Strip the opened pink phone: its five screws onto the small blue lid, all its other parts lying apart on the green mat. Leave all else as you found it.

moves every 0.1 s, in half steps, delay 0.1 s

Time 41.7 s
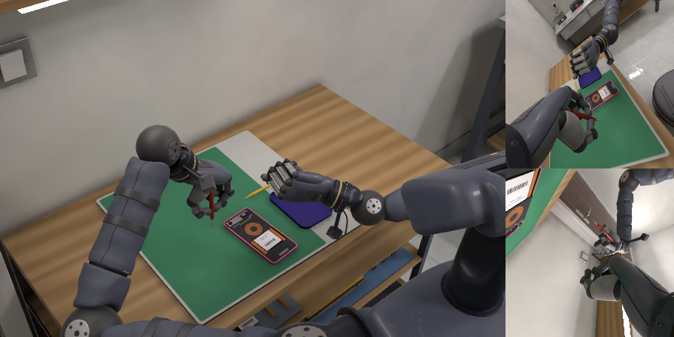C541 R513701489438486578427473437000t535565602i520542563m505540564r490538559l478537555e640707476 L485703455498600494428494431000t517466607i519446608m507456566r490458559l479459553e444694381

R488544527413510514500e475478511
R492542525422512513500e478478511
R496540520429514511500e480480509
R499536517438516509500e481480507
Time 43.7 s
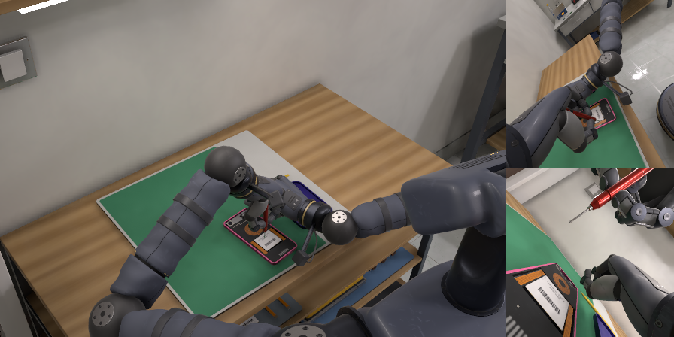C541 R507736496450564558435428523000t535565602i520542563m505540564r490538559l478537555e625707478 L513719462498600493433493426000t517466607i519446608m507456566r490458559l478459554e452703393

L517540504
L510530503
L507522504
L503512503
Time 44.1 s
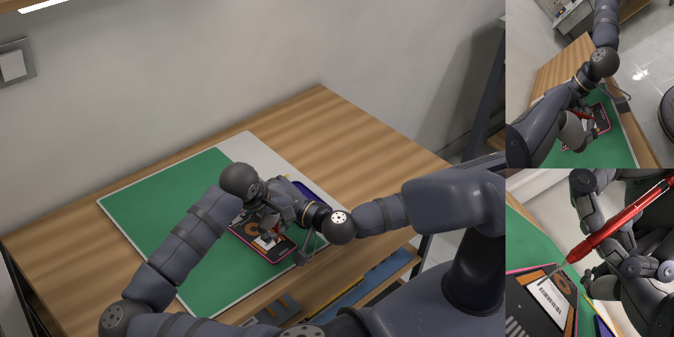C541 R506736496450564558435428523000t535565602i520542563m505540564r490538559l478537555e625707478 L518729463499600493433494426000t517466607i519446608m507456566r490458559l478459554e454708393

hold
hold
hold
hold
L500500500500488500500
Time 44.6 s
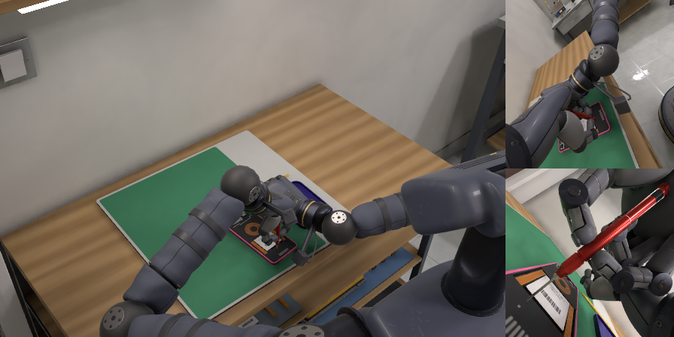C541 R507736496450564558435428523000t535565602i520542563m505540564r490538559l478537555e625707478 L518730464499600493433494426000t517466607i519446608m507456566r490458559l478459554e454709393

L500500497500474500500
L500500497500458500500
L498500499500444500500
L497500500502434501500l500500499
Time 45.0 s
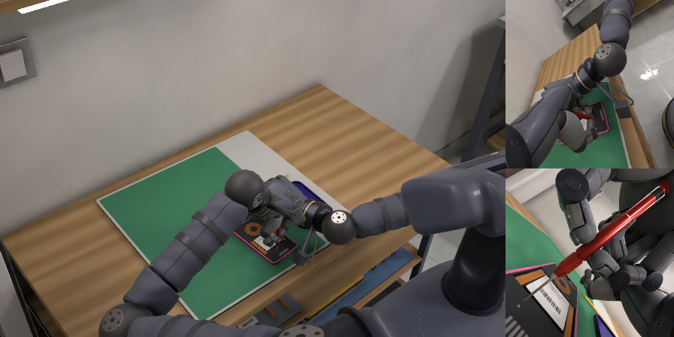C541 R507736496450564558435428523000t535565602i520542563m505540564r490538559l478537555e625707478 L518730463500600493448494415000t517466607i519446608m507456566r490458559l478459554e454709392

L498498499502428501500t500497498i501505497m500499499r500500499
L500498497500424500500i501506497m500499498r500499498l500499498e515504526
L500500497500424500500t500496497i501506496
L498498499500432500500t500495497i501507496m500500498r500499498
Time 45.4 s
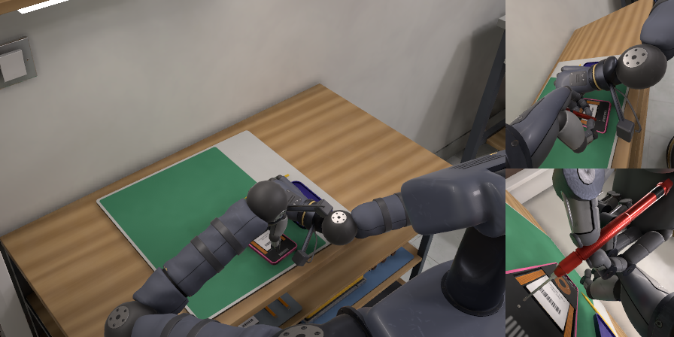C541 R507736496450564558435428523000t535565602i520542563m505540564r490538559l478537555e625707478 L518730463503600494498494400000t517466607i519446608m507455565r490458558l478459553e456711395

L500500497500444500500e520494535
L500500497500460500500l500500499e508478528
L500500500500474500500e502474520
L500500500499486502500
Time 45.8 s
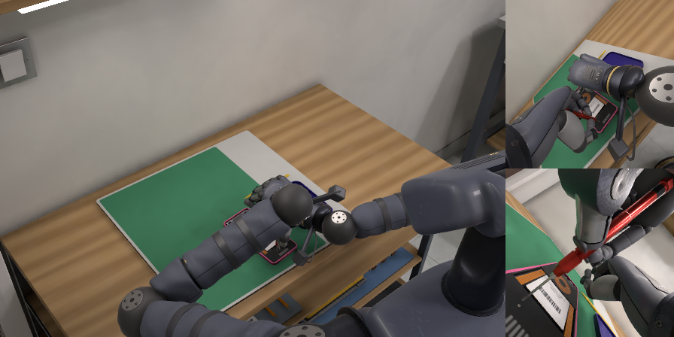C541 R507736496450564558435428523000t535565602i520542563m505540564r490538559l478537555e625707478 L518730463505600497540495408000t517466607i519446608m507455563r490457557l478458551e460709402

hold
hold
hold
L500498500498490499500e501488508
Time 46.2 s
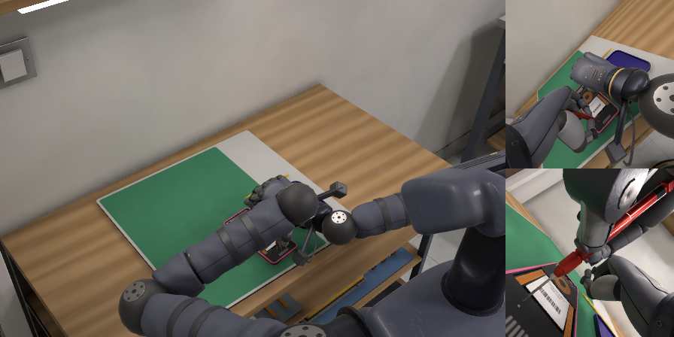C541 R507736496450564558435428523000t535565602i520542563m505540564r490538559l478537555e625707478 L518730463505600497546495411000t517466607i519446608m507455563r490457556l478458551e460708404

L501498498498476499500e500472518
L501500498500462500500e503456528
L501500498500448500500e511450537
L501498498500436500500e519434547
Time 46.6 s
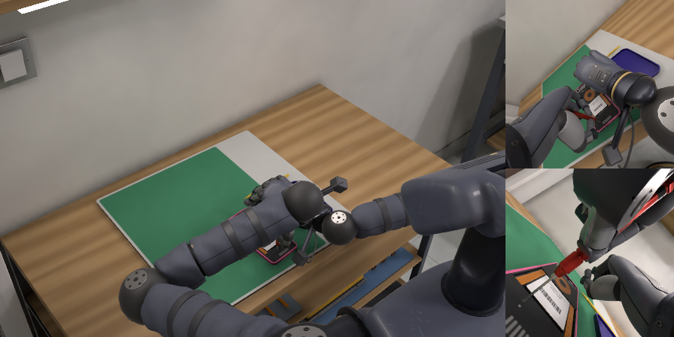C541 R507736496450564558435428523000t535565602i520542563m505540564r490538559l478537555e625707478 L518730463506600497560494420000t517466607i519446608m507455563r490457556l478458551e461702407

L501498498500430500500e523408550
L501498498500428500500e529400547
L501498498500428500500e534410541
Re500500500 L500498497500436500500e534434531
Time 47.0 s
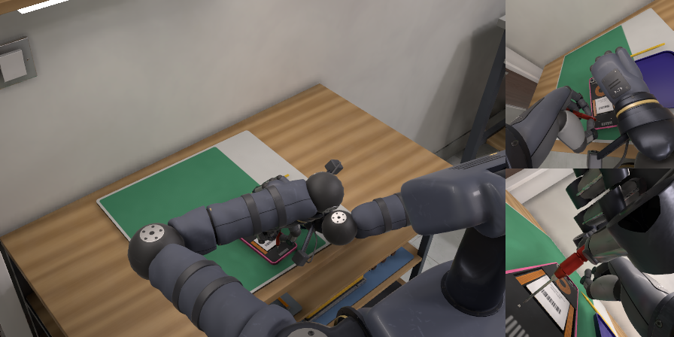C541 R507736496450564558435428523000t535565602i520542563m505540564r490538559l478537555e625707478 L518730462507600501591494459000t517466607i519446608m507455563r490457556l478458551e466684417

L500498497500446500500e526458522
L500500500500460500500e521466515
L502500501500474500500e514470509
hold
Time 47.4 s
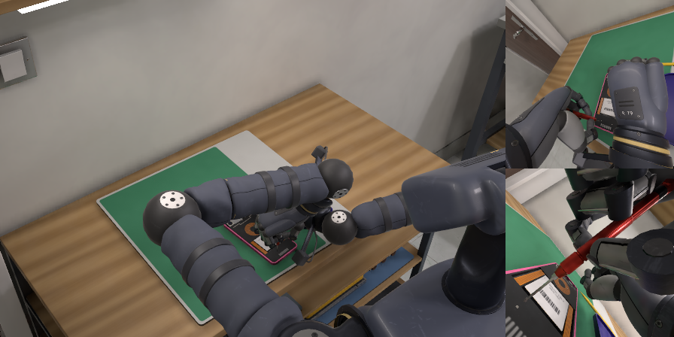C541 R507736496450564558435428523000t535565602i520542563m505540564r490538559l478537555e625707477 L518730462505600503600495499000t517466607i519446608m507455563r490457556l478458551e472673423

hold
hold
hold
L500500500500514500500e498478496
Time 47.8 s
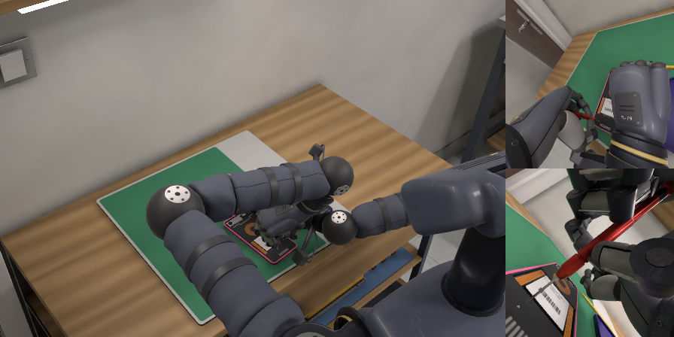C541 R507736496450564558435428523000t535565602i520542563m505540564r490538559l478537555e625707478 L518730462505600504600494504000t517466607i519446608m507455563r490457556l478458551e473671423

L500500500500532500500e492456488
L497498500500556500500e484440476
L499498502500576500500
L499500502500590500500e453476453
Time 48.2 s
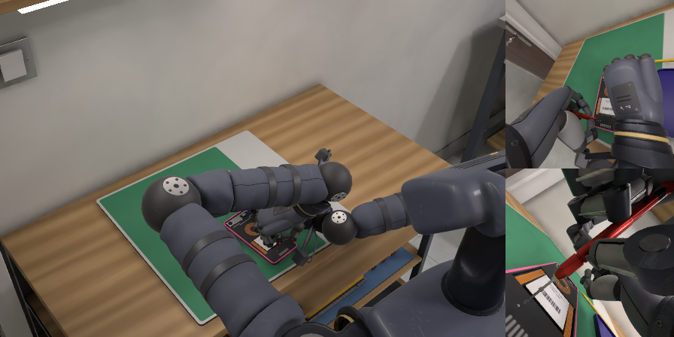C541 R507736496450564558435428523000t535565602i520542563m505540564r490538559l478537555e625707478 L518730462506600502598494480000t517466607i519446608m507455563r490457556l478458551e471663421

L499502502498600499500
L499498504500604500500
L500498503501604498500
L502500501501604498500
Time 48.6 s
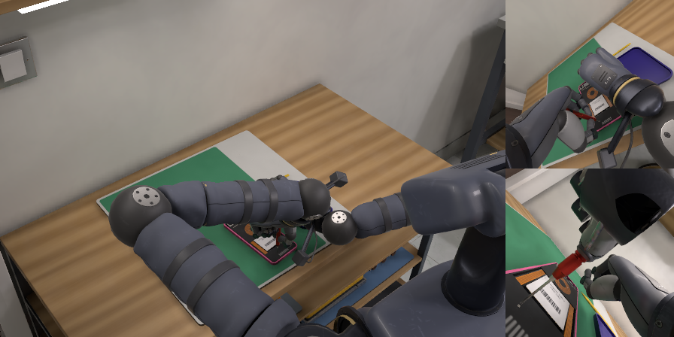C541 R507736496450564558435428523000t535565602i520542563m505540564r490538559l478537555e625707478 L518731463506600497560494420000t517466607i519446608m507455563r490457556l478458551e460661409

L503500503500602500500
L502500504500596500500e468506448
L502500504501588498500
L503498503500582497500
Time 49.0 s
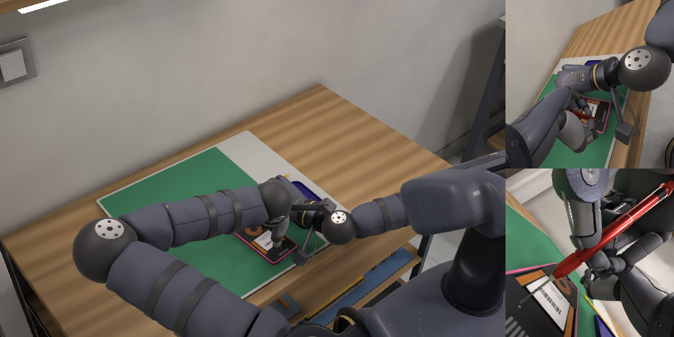C541 R506736496450564558435428523000t535565602i520542563m505540564r490538559l478537555e625707478 L518731463501600493488493401000t517466607i519446608m507455563r490457556l478458551e450663395

L502500501500576497500
L502500501501574498500
L502500501500578500500e500546513
L504500501500584500500e505574525
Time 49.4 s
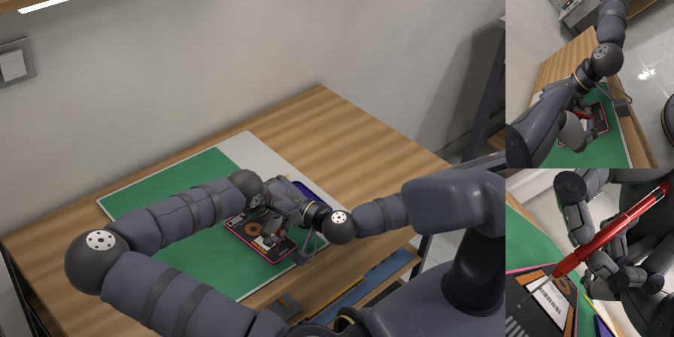C541 R507736496450564558435428523000t535565602i520542563m505540564r490538559l478537555e625707478 L519731463499600493435494424000t517466607i519446608m507455563r490457556l478458551e448666393

L503500500500586500500
L503500497500582500500
L503500497501570498500
L501500498501550498500
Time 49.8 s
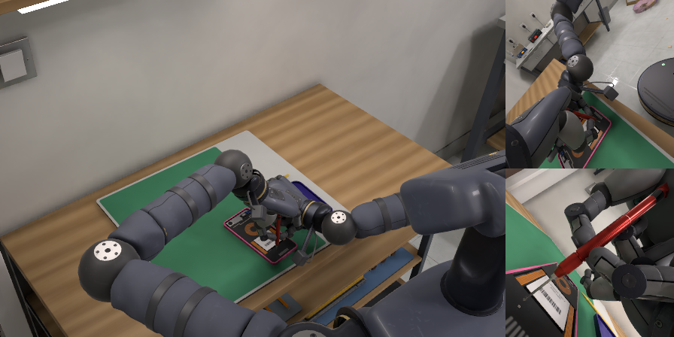C541 R506736496450564558435428523000t535565602i520542563m505540564r490538559l478537555e625707478 L519731463495600495403494476000t517466607i519446608m507455563r490457556l478458551e451678399

L500500500500532500500
hold
hold
hold
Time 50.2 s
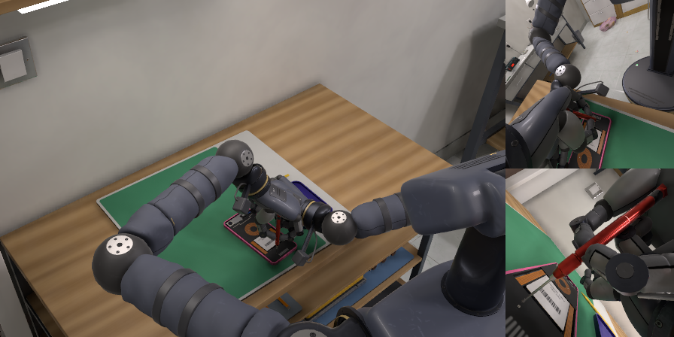C541 R507736496450564558435428523000t535565602i520542563m505540564r490538559l478537555e625707478 L519731463495600497400495502000t517466607i519446608m507455563r490457556l478458551e454680404

L500502500
L502504501
L502504501
L500504500
hold
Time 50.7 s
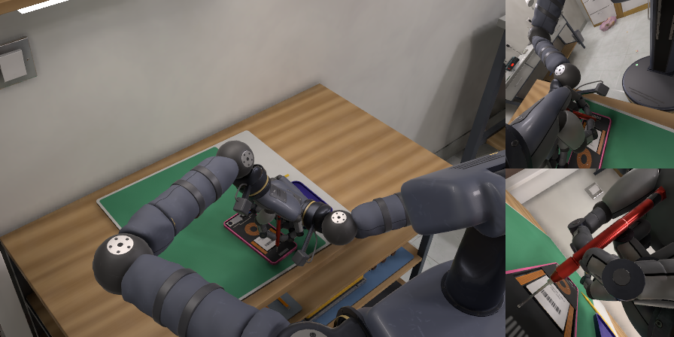C541 R507736496450564558435428523000t535565602i520542563m505540564r490538559l478537555e625707478 L519731463495600497400495502000t517466607i519446608m507455563r490457556l478458551e454680404

L500502500500502500500
hold
hold
hold
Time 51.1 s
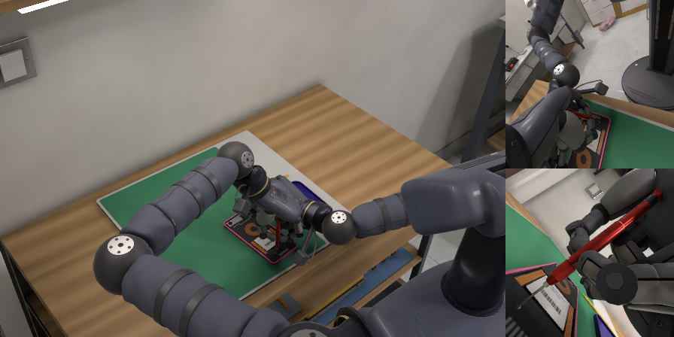C541 R507736496450564558435428523000t535565602i520542563m505540564r490538559l478537555e625707478 L519732463495600497400495503000t517466607i519446608m507455563r490457556l478458551e454681404

hold
L500498500
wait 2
L499498502
L497500503
hold
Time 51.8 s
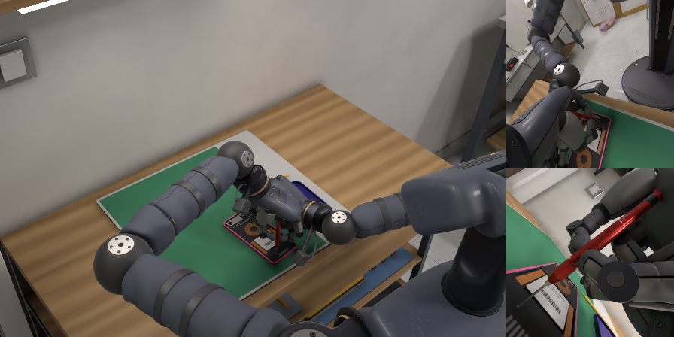C541 R507736496450564558435428523000t535565602i520542563m505540564r490538559l478537555e625707478 L519732464495600497400495503000t517466607i519446608m507455563r490457556l478458551e454680404

hold
hold
L500502500
L500504500
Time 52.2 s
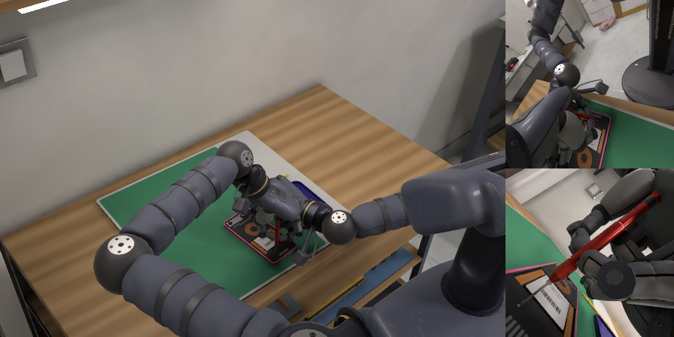C541 R507736496449564558435428522000t535565602i520542563m505540564r490538559l478537555e625707478 L519732464495600497400495503000t517466607i519446608m507455563r490457556l478458551e454680404

hold
hold
hold
hold
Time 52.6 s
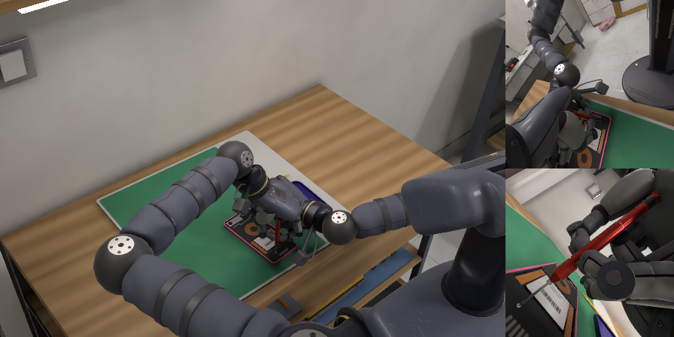C541 R507736496449563558435427522000t535565602i520542563m505540564r490538559l478537555e625707478 L519732464495600497400495503000t517466607i519446608m507456563r490457556l478458551e454681404

L498500499
L498498499
hold
hold
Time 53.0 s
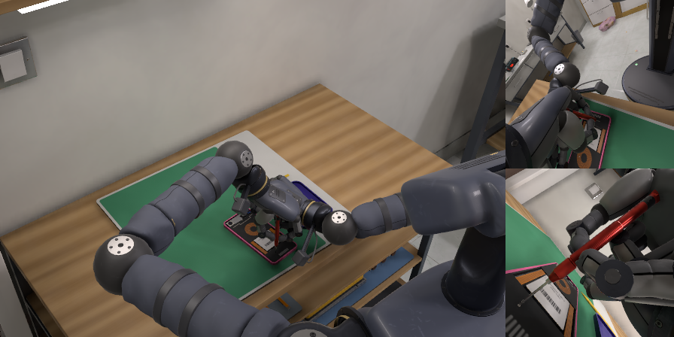C541 R507736496449564558435428523000t535565602i520542563m505540564r490538559l478537555e625707478 L519732464495600497400495503000t517466607i519446608m507456563r490457556l478458551e454681404

L501500498
L501502498
hold
L500504500
